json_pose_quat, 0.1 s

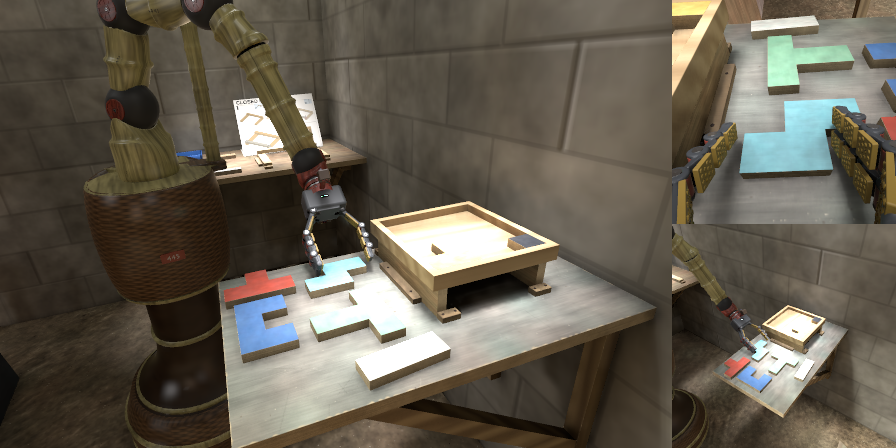R 598 310 36, 82 -14 -55, -17 -99 0, 98. Camera 1201 -7 411, -82 41 -40, 47 88 -6
{"arm": {"position": [0.598, 0.310, 0.036], "rotation": [0.041, 0.878, -0.076, 0.472], "gripper": 0.098}}

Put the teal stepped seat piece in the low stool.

{"arm": {"position": [0.598, 0.310, 0.028], "rotation": [0.041, 0.878, -0.076, 0.471]}}
